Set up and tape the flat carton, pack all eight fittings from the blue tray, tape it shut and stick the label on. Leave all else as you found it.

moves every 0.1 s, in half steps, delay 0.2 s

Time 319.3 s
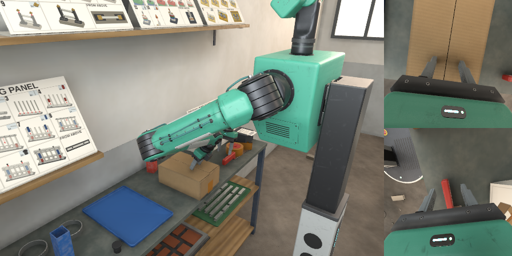C522 R549681597490599488420500560060e638594627 L504674548465590527560500580053e465604463

hold
R503500500
hold
hold
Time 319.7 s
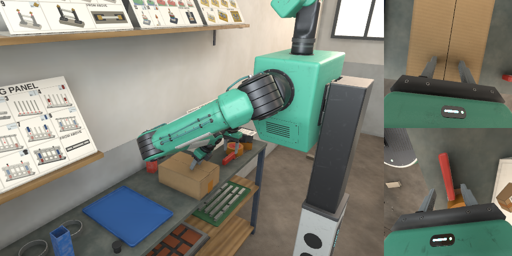C522 R558684605500600500420500560060e640592628 L504674548465590527560500580053e465604463

hold
R499500498
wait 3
R510522512500498500494
R518544529500496500490
R521554532
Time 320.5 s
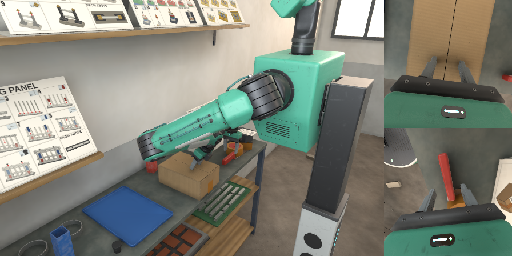C522 R558684606500600500420500560057e640592627 L504674548465590527560500580053e465604463

R516550526503498500500
R510548512
R504542502
R500524500e487508497
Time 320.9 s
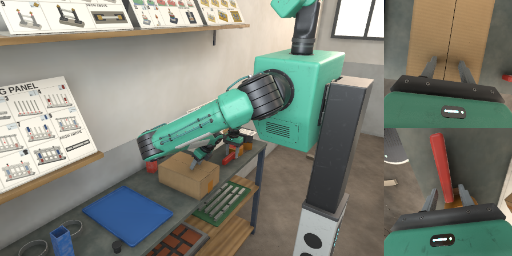C522 R562695612500600500418500558050e641595626 L504674548465590527560500580053e465604463

hold
hold
R502500499500500500460
R502500499500500500460
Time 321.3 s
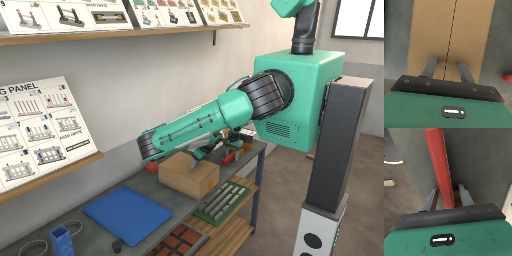C522 R562700612500600501418500558050e640597625 L504674548465590527560500580053e465603463

R502498499500500500460
R500500497500500500478
R500496497
R500474497
R500448500
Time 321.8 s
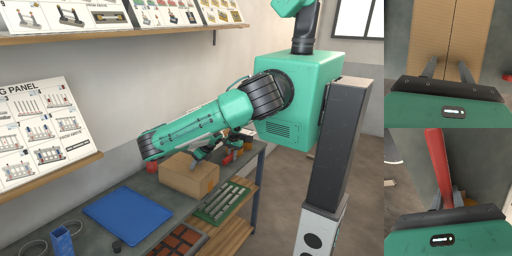C522 R562700612501600500418500558022e640597625 L504674548465590527560500580053e465603463

R500432503
R500428500
R500430500
R500438500e509472511
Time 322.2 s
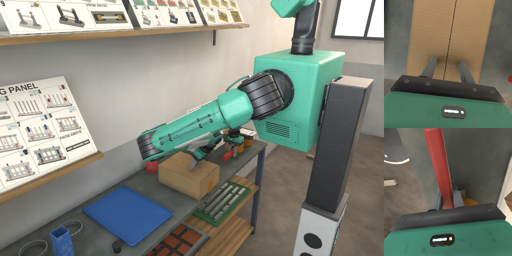C522 R562690612500600500419500558022e644592627 L504674548465590527560500580053e465603463

R500460500e501482507
Re495492504
hold
hold
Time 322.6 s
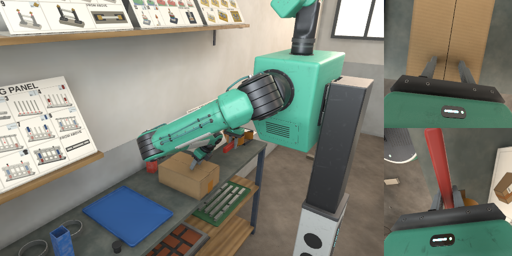C522 R562680612500600500419500558022e645588628 L504674548465590527560500580053e465604463

R467464478486498514500
R434430458467498529500
R420412449461496537500
R420412449461496537500
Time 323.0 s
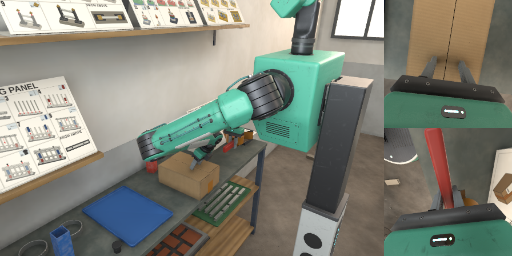C522 R560678610496600495418500558022e646587629 L504674548465590527560500580053e465604463

R418412448461496537500
R418410451458496537500
R420410449458496537500e486512499
R421408451459496539500e479520497
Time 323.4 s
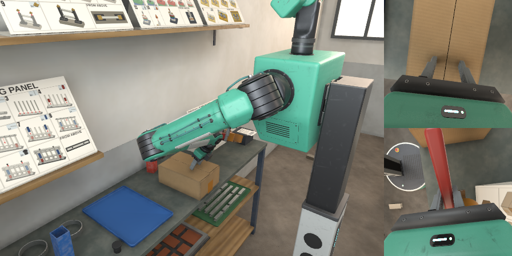C522 R543660599471590466417495556022e647586629 L504674548465590527560500580053e465604463

R421408451461496537500e474530493
R419410452460496536500e466544487
R415414456460498536500e454554481
R411424461461498535500e441562476
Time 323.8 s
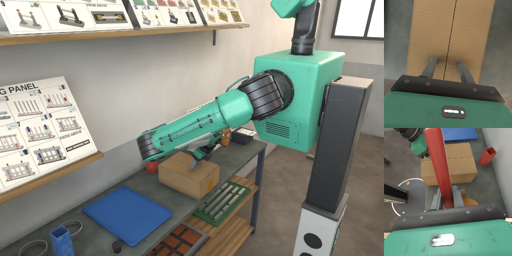C522 R526642589452565440417490555022e644590628 L504674548465590527560500580053e465604463

R407436468464498532500e426566470
R399446472467498532500e411568461
R396456474469498528500e401566455
R393466474473498524500e393556451
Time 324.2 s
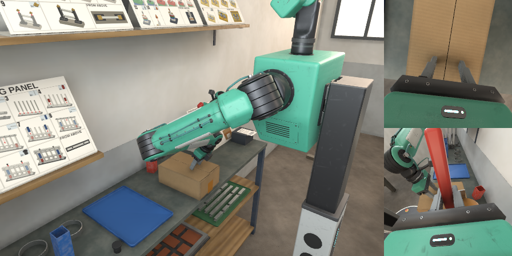C522 R508627581442531425419486557022e632602623 L504674548465590527560500580053e465604463

R393478474480498517500e387540451
R392488472486500511500e385524452
R393500471e386508456
R399512472498500501500e392498457
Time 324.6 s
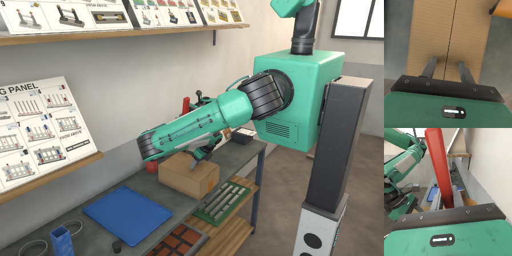C522 R485620577440505420420483558022e611614613 L504674548465590527560500580053e465604463

R421530479499500498500e410498457
R446548485e433502459
R474566493499502496500e457508463
R492572499498500494500e469512466
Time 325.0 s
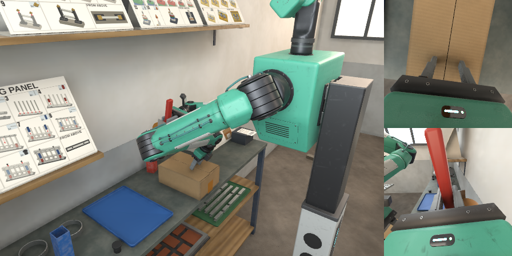C522 R464622572441500420421484559022e589615604 L504674548465590527560499580053e465604464

R500566503494500489500e474510472
R501548502490500485500e478504479
R501524502493500488500e485500489
Re491498495
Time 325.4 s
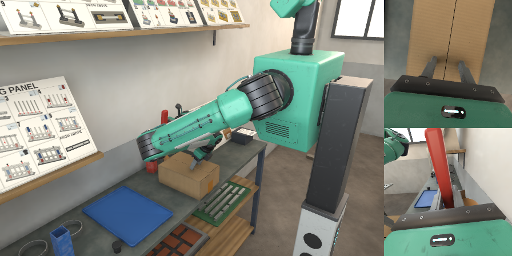C522 R460637571440500420420490559022e583618597 L504674548465590527560499580053e466604463

R505498496
hold
R506496498
R503486500
R501472502
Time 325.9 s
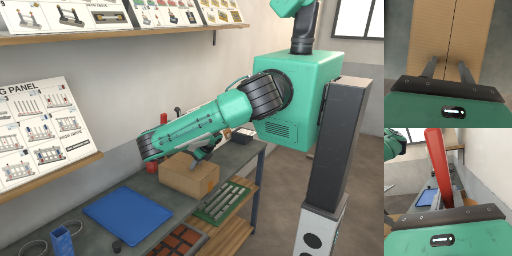C522 R460640572440501420420493559022e581618596 L504674548465590527560499580053e466604463

R502456499499500498500
R509448495501500502500
R514446491504500505500
R521454488505500509500e522496521
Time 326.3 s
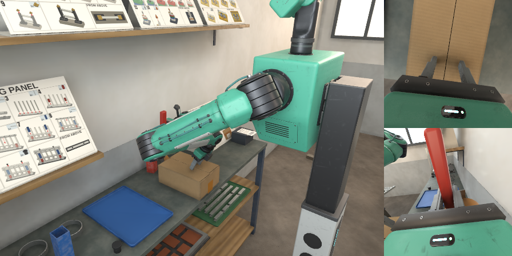C522 R459636572440501420420494559022e582617598 L504674548465590527560499580053e466604463

R531464477510500515500e532506517
R544476469515500521500e544516513
R550488464517500524500e548522505
R552496465517500524500e547522500
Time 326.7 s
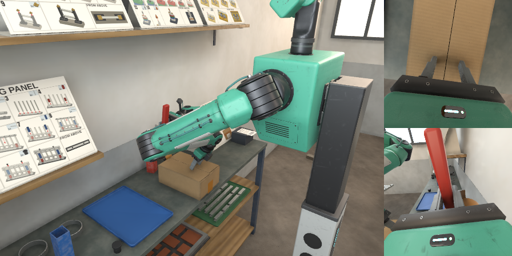C522 R463627569440501420421485559022e588617602 L504674548465590527560499580053e466604463

R550502464515498521500e544522497
R549506462512498518500e542522497
R549508462511498514500e542520497
R550510464508500509500e542520494
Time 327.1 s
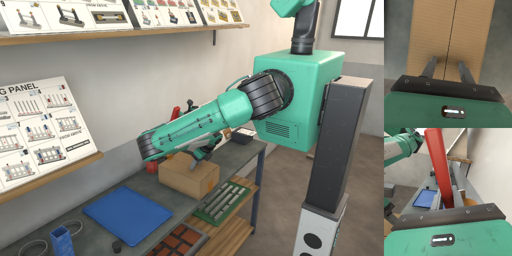C522 R473626562440501420426463556022e599621603 L504674548465590527560499580053e466603463

R549512465504500505500e540516495
R543512470503500503500e535514495
R527510483500498500500e519508498
Re503502500
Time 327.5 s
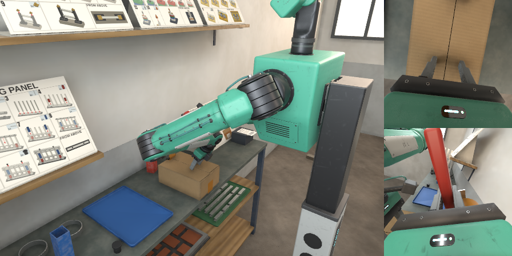C522 R483627554440500420431450552022e609626602 L504674548465590527560499580053e466604463

hold
hold
R503504497 L502494499
R506504495 L498478491499500498512
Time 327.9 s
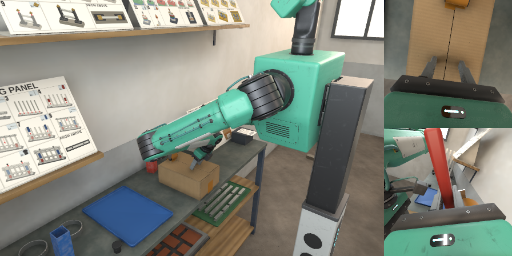C522 R486627552440500420432448551022e612627602 L504674548465590527560499580053e465604463

R512504493499500496500 L475478463
R517504489 L452488428500500500518e469472424
R517504486500500497500 L436498410e467466403
R517504483 L438498411500500500505e474466402
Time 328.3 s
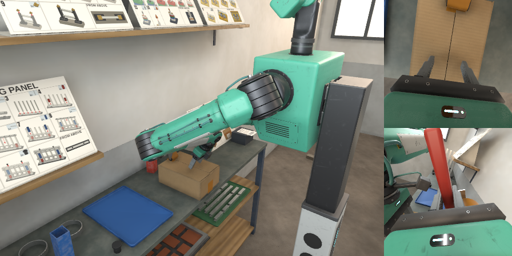C522 R487627551440500420432448551022e613627602 L503671545466590527560499580065e464602460

R523506481501500502500 L449502428e485474419
R531510477503500503500 L464508450e491482442
R542512473505500506500 L483514473498498501500
R550514467506500508500 L495516491
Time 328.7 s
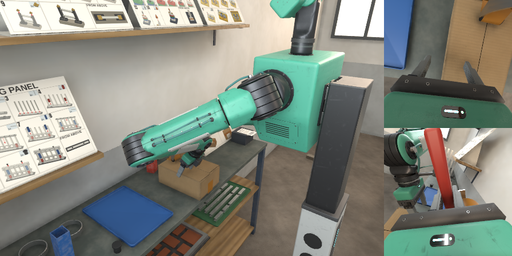C522 R491627548440501420432446550022e616627602 L490671528465590527560499580080e458596440

R556514461506500508500 L503514500
R557514459505498506500e545508492 L503512500
R561514455505498506500e548506492
R564514452504498505500e552506491
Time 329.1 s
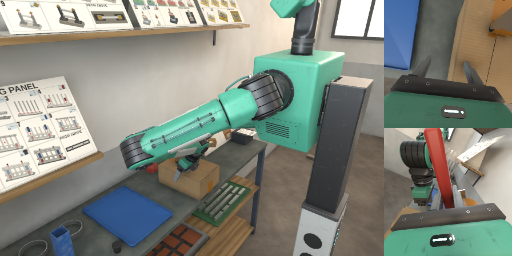C522 R500630541440500420437438547022e625630600 L487674525465590526559500580079e458596436

R567512453504500502500e554504490 L502510499
R567512453504500502500e554502490
R567512453503498503500e552502488
R566512451503498503500e551502487
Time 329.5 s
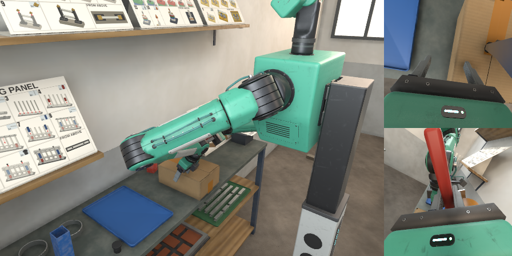C522 R513632532440500420442432544022e636632597 L487674525465590527559499580079e458596436

R567512450503500503500e551500487
R567512450504500502500e551498487
R569512451504498502500e550496485
R567512453503498503500e549494483
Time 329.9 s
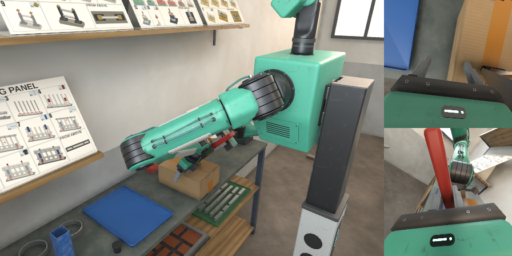C522 R527633522440500420446427541022e648632594 L487674525465590527559499580079e458596436

R564512452503498503500e549494483
R561510455503500503500e544494484
R554508461e538492487
R543508470500498497500
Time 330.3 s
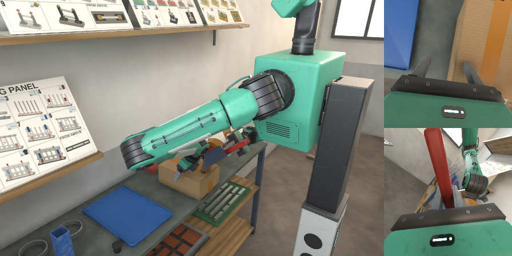C522 R542636510440500420450422537022e662631589 L487674525465590527559499580079e458596436

R526518481500498497500
R509526492504500505500
R500532500507500512500
R494530505511500517500
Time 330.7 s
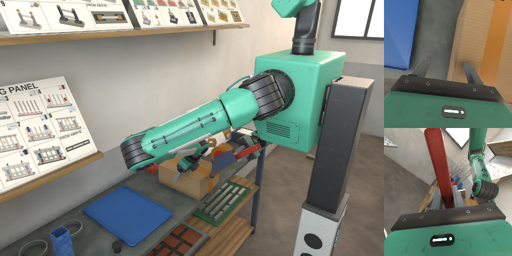C522 R549638505440501420449422537022e666630587 L487674525465590527559499580079e458596436

R495518504510500512500
R494506505508500509500
hold
hold
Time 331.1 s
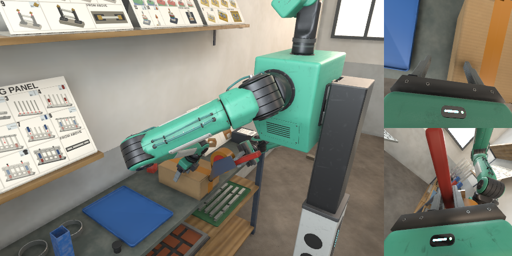C522 R549644505440500420454418534022e667632582 L487674525465590527559499580079e458596436

R498506501
R500516500
R500526500
R498532501
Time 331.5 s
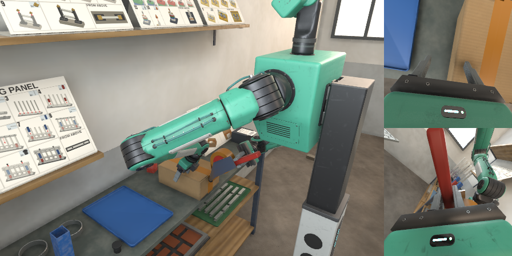C522 R549645505441500419454418533022e667633582 L487674525465590527559499580079e458596436

R498536501
R495530504503502503500
R483504514494502492500
R468478527488500482500
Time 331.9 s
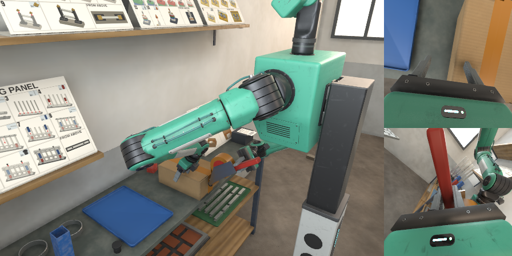C522 R549652505441500420455417533022e668635578 L487674525465590527559499580079e458596436

R459464531483500476500
R457460533483502476500e458492547
R460460530481502477500e459490544
R466458528483502480500
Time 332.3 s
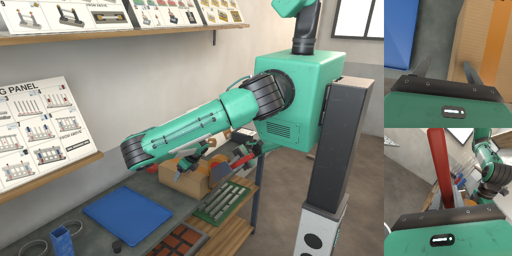C522 R544650509441501419444428541022e663634582 L487674525465590527559499580079e458595436

R500462518491502489500 L500506497
R539464509 L499500496
R563464526501502502500 L495488491
R565462550 L494476487
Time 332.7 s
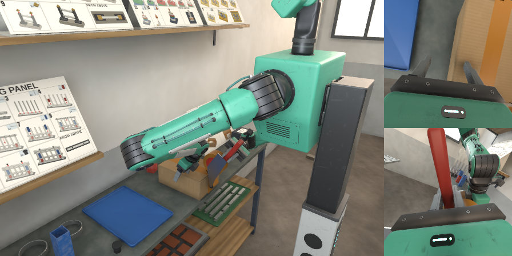C522 R538643514441501419433444549022e657631591 L487674525465590527560499580080e458595436

R562462566 L493468485
R555464564 L493470488
R533476540 L495482491500500500500
R511490514 L499494496
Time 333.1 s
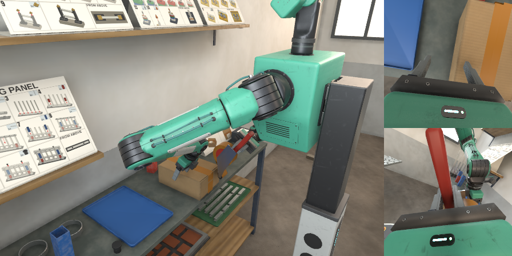C522 R551636523440501420433444549022e671621596 L486670523465590526559500580080e457593433

hold
hold
R501522536513506484500 L489486468e494478471
R501546574526512468500 L478474438e494462435
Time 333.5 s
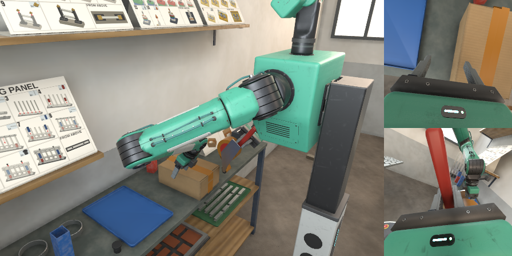C522 R555633529440501420433444549022e676616597 L485668522465590526559500580080e457592432

R502556597534516459500 L469468424e497454414
R501556595534516459500 L470470426
R502554597534516459500 L469470424
R502554597532516461500 L469470424
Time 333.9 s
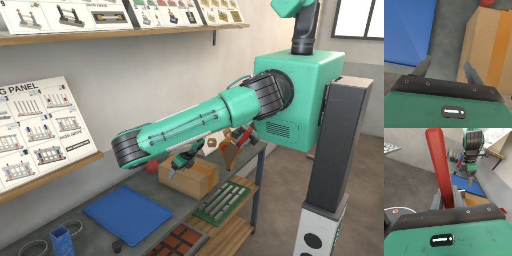C522 R555641541437524426426451547022e675604608 L481664512465590526559500580080e456586421

R503552596533516458500 L469468424
R506554596533516458500 L473470432
R506554599533516458500 L483480457
R508554597533516458500 L494494484
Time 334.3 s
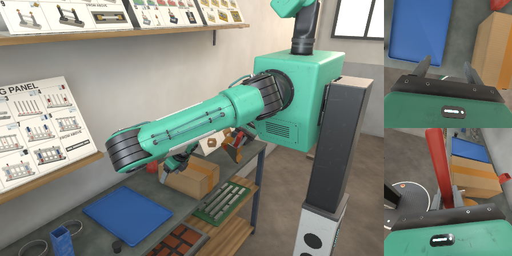C522 R556653561443558442418465546022e671591618 L474657497465590526560500580080e459577401

R507552600534516456500 L500500497
R509552599534516456500
R510550598534514456500
R512548594534514456500e439522511
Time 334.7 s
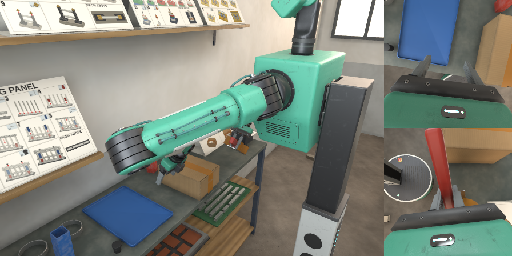C522 R557665582460585465416480550022e665591621 L472655491465590526560500580080e461573395

R511548589533514458500e434522511
R510550582529514463500
R509560558521510472500
R508568532512504483500
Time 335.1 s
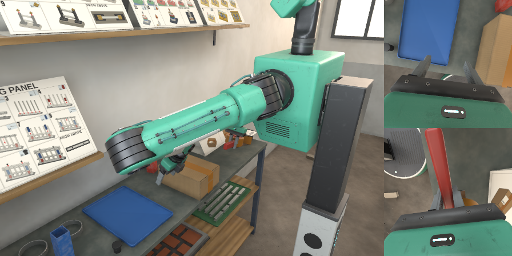C522 R559676603486598490418494556022e654595623 L472655491465590526559500580080e461573395

R508574509506500492500
R503570500
R502558496
R502542496500500497533
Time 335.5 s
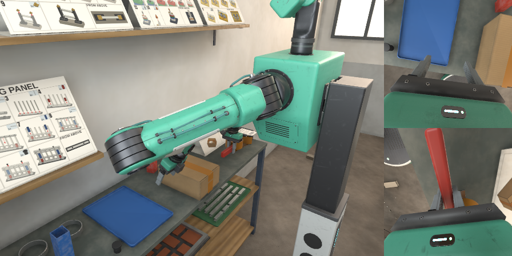C522 R560690612499600500420499560022e647601622 L472655491465590526560500580080e461573395

R503520497
R503506497
hold
hold
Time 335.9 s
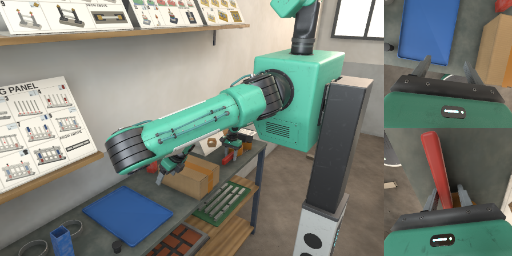C522 R560699612500600499420500560054e644606619 L472655491465590526559500580080e461573395

hold
R502458499503500500500e503478513
R503416497506496498500
R506402498516484492500
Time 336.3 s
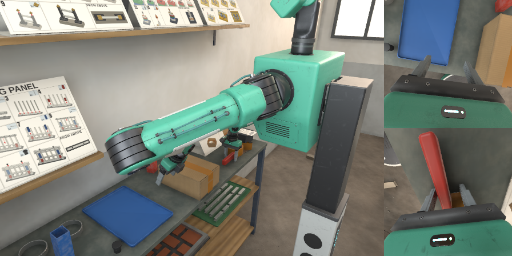C522 R560699612500600500420500560055e644606619 L472655491465590526559500580080e461573395

R511418494529470484496
R517432499542458479500
R525446508548452473494
R535460523551450474500
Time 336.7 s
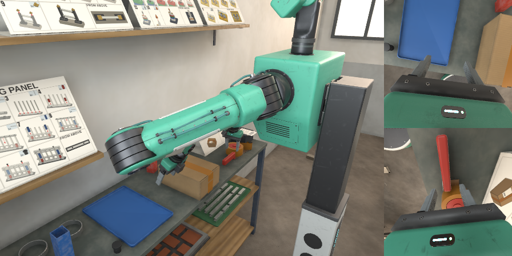C522 R562681611506599516412498547051e645599623 L472655491465590526559500580080e461573395

R545474536551450474500e492484509
R551482543551450474500e502482509
R552484548551450474495e511484507
R551484546551448474500e518486503 Le495496507
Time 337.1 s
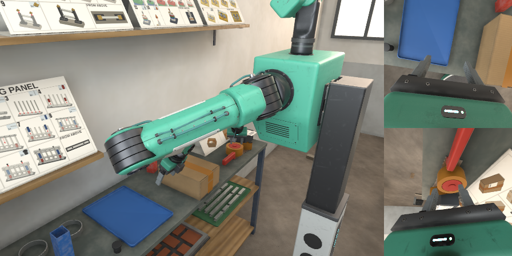C522 R569673617511584553401505512049e642597625 L472655491465590526560500580080e461573395

R548484546550448472500e523484502
R547484544548448471500e525482502
R546484540547448469496e528478503
R545486538543448467500e532472505
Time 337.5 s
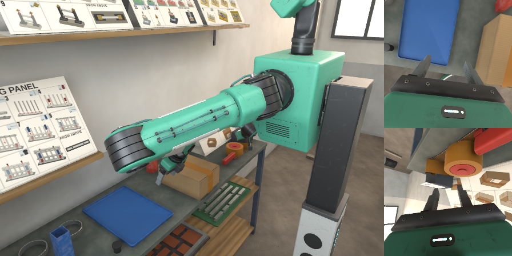C522 R579670627499558581406526480044e646593626 L472655491465590526559500580080e461572395

R543486537540448464500
R542488535539448460500
R542488533539450460496
R541490531539450460500e560468492
